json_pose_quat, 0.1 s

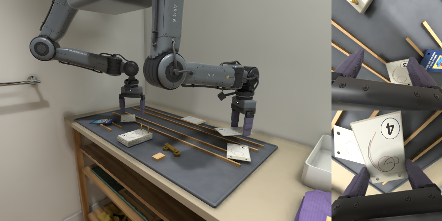R 364 -322 85, 0 -1 -100, 57 82 0, 79. L 176 149 91, 0 0 -100, -53 85 0, 94. Base. Camera -378 -634 372, 68 68 -28, 71 -71 1
{"right": {"position": [0.364, -0.322, 0.085], "rotation": [0.002, 0.299, 0.954, -0.003], "gripper": 0.079}, "left": {"position": [0.176, 0.149, 0.091], "rotation": [0.002, 0.275, -0.961, 0.002], "gripper": 0.094}, "base": [0.000, 0.000, 0.000]}

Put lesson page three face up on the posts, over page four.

{"right": {"position": [0.339, -0.276, 0.085], "rotation": [-0.001, 0.261, 0.965, 0.002], "gripper": 0.071}, "left": {"position": [0.198, 0.196, 0.086], "rotation": [-0.004, 0.366, -0.931, 0.001]}}
